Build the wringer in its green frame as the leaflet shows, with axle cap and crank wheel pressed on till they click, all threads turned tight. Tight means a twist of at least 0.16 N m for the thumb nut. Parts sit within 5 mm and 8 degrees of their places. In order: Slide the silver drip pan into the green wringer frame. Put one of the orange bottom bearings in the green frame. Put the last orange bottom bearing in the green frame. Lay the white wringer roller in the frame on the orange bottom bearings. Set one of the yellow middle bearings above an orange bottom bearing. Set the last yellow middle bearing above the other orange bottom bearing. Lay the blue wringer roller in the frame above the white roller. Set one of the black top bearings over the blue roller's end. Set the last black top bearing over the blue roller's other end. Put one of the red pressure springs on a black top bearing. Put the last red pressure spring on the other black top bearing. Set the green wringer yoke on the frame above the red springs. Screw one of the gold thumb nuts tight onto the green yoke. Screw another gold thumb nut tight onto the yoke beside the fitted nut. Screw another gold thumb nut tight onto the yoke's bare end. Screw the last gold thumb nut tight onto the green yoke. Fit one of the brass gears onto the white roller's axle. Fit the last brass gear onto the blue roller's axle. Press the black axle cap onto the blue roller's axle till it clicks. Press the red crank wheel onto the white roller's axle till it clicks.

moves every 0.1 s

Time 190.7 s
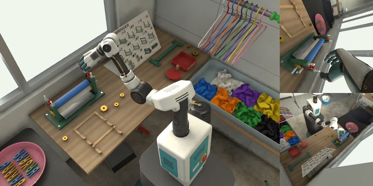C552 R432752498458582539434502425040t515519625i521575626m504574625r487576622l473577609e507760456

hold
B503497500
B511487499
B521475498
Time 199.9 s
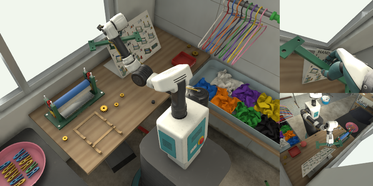C552 R466741544500600501470499595021t515529624i522565625m505565625r487565622l473563609e508752480

R501497499500499500500
hold
hold
hold
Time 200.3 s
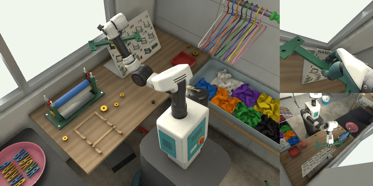C552 R466741544501600501469500595021t515529624i521565625m505565625r487565622l473563609e508752480

Rt500521493i499489497m500495498
hold
hold
B500500503
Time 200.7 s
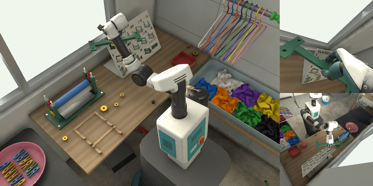C552 R466741544500600501469500595021t515529624i521565626m504565625r487565622l473563609e508752480

B500500513
B499500528
B499499542
B499499553
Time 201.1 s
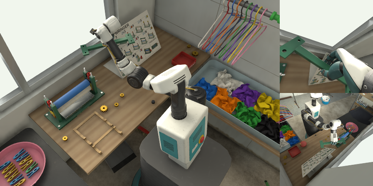C552 R452741534500600501460500592021t515529624i521565626m504565625r487565622l473563609e502752476

B499499563
B499499569
B499499573
B499499573
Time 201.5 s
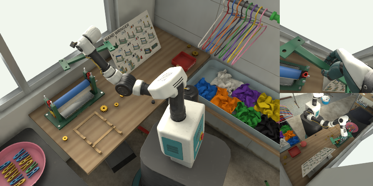C552 R425741509500600501441500581021t515529624i521565626m504565625r487565622l473563609e486752463

B498500570
B498500564
B499499555
B500499545
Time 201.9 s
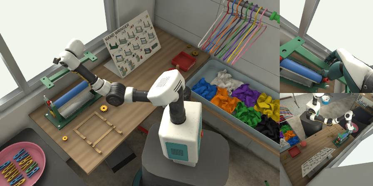C552 R407741482500600501428499569021t515529624i521565626m504565625r487565622l473563609e474752448

B500500532
B499500517
hold
Rt500520493i500489496
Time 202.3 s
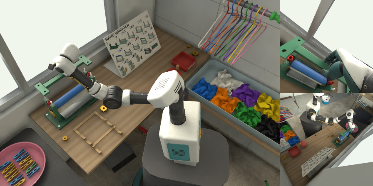C552 R403741475500600501425499566021t515529624i521565626m504565625r487565622l473563609e471752442

hold
hold
Rt500522492i500488496m500494498
Rt500525491i500486496
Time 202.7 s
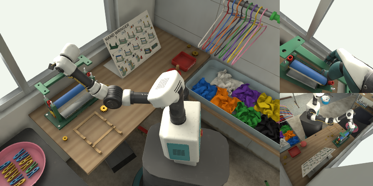C552 R403741476500600501425500566021t515529624i521565625m504565625r487565622l473563609e471752442

Rt501526490m500493497
hold
hold
R502507499t500524491
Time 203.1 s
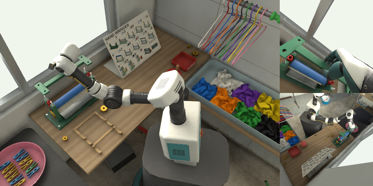C552 R403741476500600501425499566021t515530624i522565625m504565625r487565622l473563609e471752442

R502518499
R502529499t500523492i499487496
R502532500
R502530499t500522493m500494498
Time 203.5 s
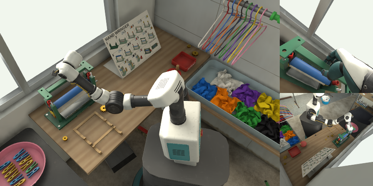C552 R403754476500600501425500566021t515529624i521565625m504565625r487565622l473563609e473762442

R502523499i499488496
R501511498t500521493
hold
hold
R502497499
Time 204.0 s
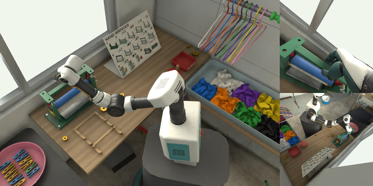C552 R403760476500600501425499566021t515529624i521565625m504565625r487564622l473563609e474768441

hold
R501497499
hold
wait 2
R501497498499499501500
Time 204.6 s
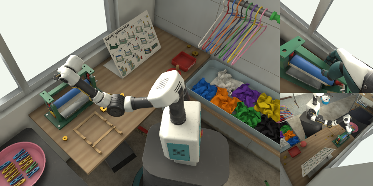C552 R403760476500600501425500566021t515529624i521565625m504565625r487564622l473563609e474768441

R501497498499497501500
R501499499
R501501499
R501503499
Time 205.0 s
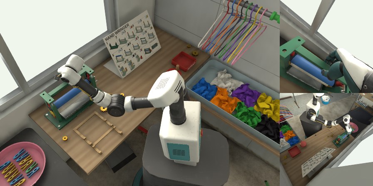C552 R403761476499600500423500564021t515529624i521565625m504565625r487564622l473563609e474769442

R502503498
hold
R501498499
hold
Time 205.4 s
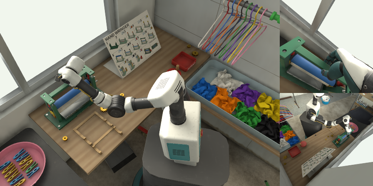C552 R403762476499600500423500564021t515529624i521565625m504565625r487564622l473563609e475770441

hold
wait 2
Rt499521493
hold
hold
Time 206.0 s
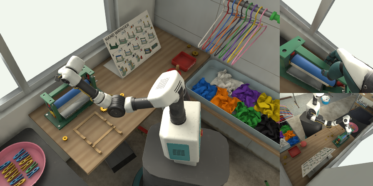C552 R403762476499600500423500564021t515529624i521565625m504565625r487564622l473563609e475770441

R501504498
R501510498
R501511498
R501507499
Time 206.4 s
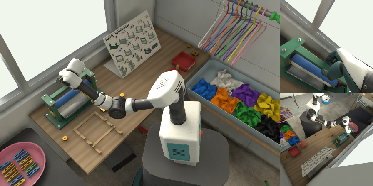C552 R403767476499600500423500564021t515529624i521565625m504565625r487564622l473563609e476773441

hold
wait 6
R501498499t499510497i500494498m500497499r500498499
Rt501500500i500499500m500499500r500499500
Rt500498500i500502500m500502500r500502500l500502500
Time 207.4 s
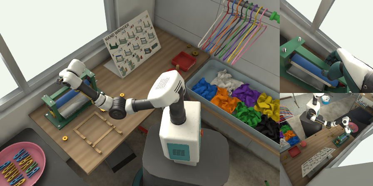C552 R403768476499600500423500564022t515528625i521565625m504565625r487564622l473563609e476774441

R501498498t500497500i500504500m500505500r500505500l500505500
Rt500490500i500511500m500511500r500512500l500511500
Rm500508500r500510500l500511500
R501499499t500494500i500505500l500510500
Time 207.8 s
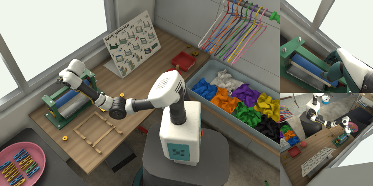C552 R403767476499600500423499564040t515519625i521575625m504574625r487575622l473573610e476774441

Rr500501500l500505500
hold
hold
R501493499
R501483499t500501500
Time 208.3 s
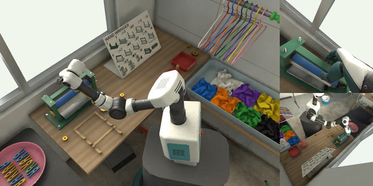C552 R403767476499600500423500564043t515518625i521575625m504575625r487576622l473578610e476774441

R505473500502500503500
R513467501506500507500
R524469504510501511500
R535476507512502514500
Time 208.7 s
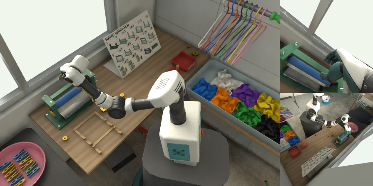C552 R408756477491599507424488564042t515518625i521575625m504575625r487576622l473578610e475773440

R539485509512502514500
R534491508510502512500
R523495505507501507500
hold
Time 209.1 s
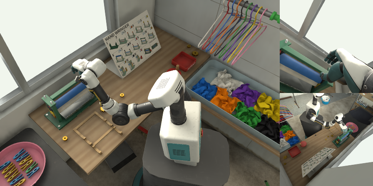C552 R420751481474594521429467562042t515518625i521575625m504575625r487576622l473578610e480783437

R503498500
hold
R501498499
hold
Rt500497500i500504501m500502500r500499499
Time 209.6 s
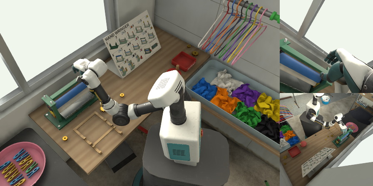C552 R421751482474594522429466562042t515518625i521575625m504575625r487576622l473578610e480784437

Rt500487501i501514502m501510501r501486494l501494499
R501498499501500501500t500477500i502524500m502520501r502470477l503476491
Rt500474498i502523498m502526500r502468458l506462470
Rt500482497i502515497m502521499r500481455l504470455
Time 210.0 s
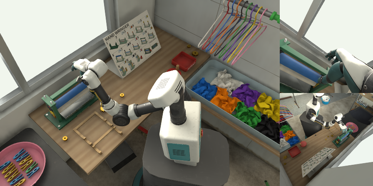C552 R421751482474594522429466562085t515497625i523599626m505595626r489545597l477551598e480784436

Ri501507498r500496472l502487465
Rr500500488
Rr501500495
Rr501500498l501500498
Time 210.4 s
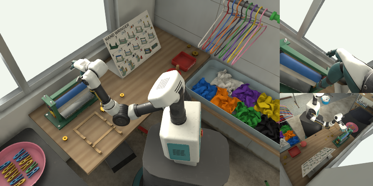C552 R421751482474594522429465562096t515488623i524606624m507606625r489540568l479538563e480784436

Rr501500499l501500498
B500500496
B501500486
Rl500501499 B503500474
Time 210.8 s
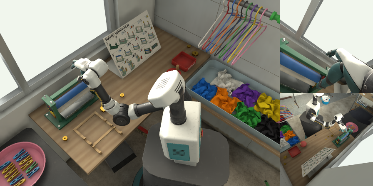C552 R422751484474594523430465563096t515488623i524606624m507606625r490540567l479538561e481784438

B504499464
R500499499 B505499454
Rl500501499 B505499445
B506499436
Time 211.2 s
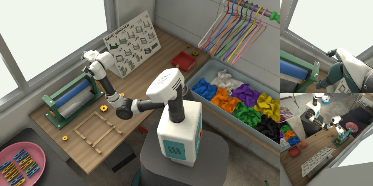C552 R434752503477594526440466572096t515488623i524606624m507606625r490540567l479539560e486784449

B507499431
B507499425
B507499422
B508498422
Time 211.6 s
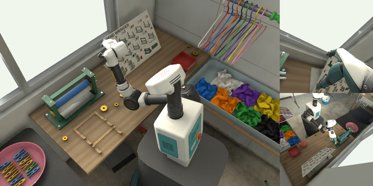C552 R459752528484594530457466583096t515488623i524606624m507606625r490540567l479539560e497784465

B508498421
B507499424
B507499428
R500497497500500500500 B507499433
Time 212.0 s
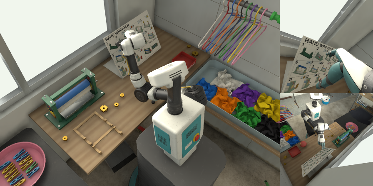C552 R490752549491594533477466591096t515488623i524606624m507606625r490540567l479539560e513784478

B506499440
B505499449
B504499459
B503499469
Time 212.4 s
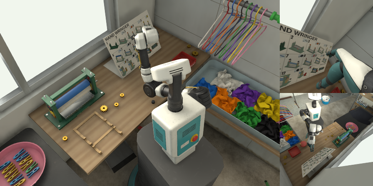C552 R514751560496594534492466594096t515488623i524606624m507606625r490540567l479539560e525784486

B502500480
B501500491
hold
hold
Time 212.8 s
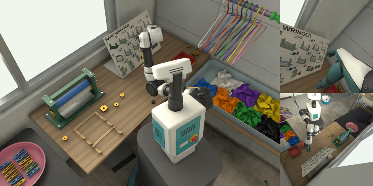C552 R519751561497594534495466594096t515488623i524606624m507606625r490540567l479539560e528784487

hold
hold
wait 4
R509504505499499498500t500514502i500488501m500492500
R520512513498498497500t500518502i500485501m500488500
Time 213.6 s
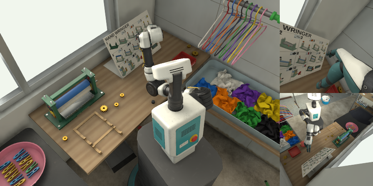C552 R520752562498594534494466594096t515491623i524602625m507605625r490540567l479539560e529784488

R532520523496498495500t500516501i500487500m500488500
R540525528495497494500t500511500i500489500m500488500
R544528531495496493500t500512500i500488500m500488500
R545527530495496494500t500513500i500487500m500488500
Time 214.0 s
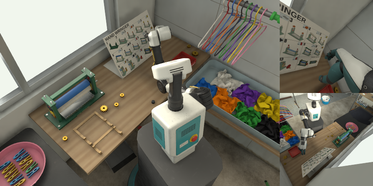C552 R536763573505596528488473596061t515510625i524584625m506588625r490540567l479539560e548790498

R545527530495496494500t500505500i500489500m500488500
R544527529495496495500t500503500i500495500m500490500
R545528530495495495500t500502500i500497500m500495500
R544528529494495496500t500503500m500497500
